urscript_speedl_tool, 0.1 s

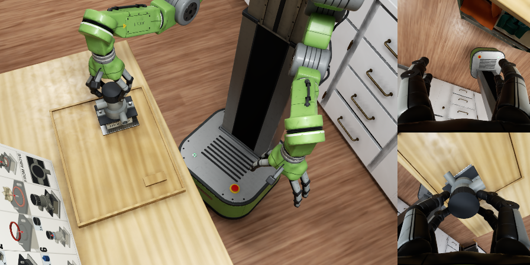R -206 950 737, 0 100 0, -98 0 20, 49, tips 19 -33 146, 18 32 146, -18 32 146, -18 -33 146. L 267 967 466, 0 100 0, -74 0 68, 126, tips 18 74 147, 18 -74 147, -18 -74 147, -18 74 147. Base. Camera 1114, 5 84 53, 100 -5 0

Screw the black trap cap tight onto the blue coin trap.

speedl(in_tool([0.000, 0.000, 0.000, 0.00, 0.00, 0.00]), a=5) # right
rq_move(139) # right
set_thumb([0.000, 0.000, 0.000]) # right
set_index([0.000, -0.018, 0.002]) # right
set_middle([0.000, 0.000, 0.000]) # right
set_ring([0.000, 0.015, 0.002]) # right
speedl(in_tool([0.000, 0.000, 0.000, 0.00, 0.00, 0.00]), a=5) # left
rq_move(0) # left
set_thumb([0.000, 0.000, 0.000]) # left
set_index([0.000, 0.000, 0.000]) # left
set_middle([0.000, 0.000, 0.000]) # left
set_ring([0.000, 0.000, 0.000]) # left
set_base([0.000, 0.000, 0.00])
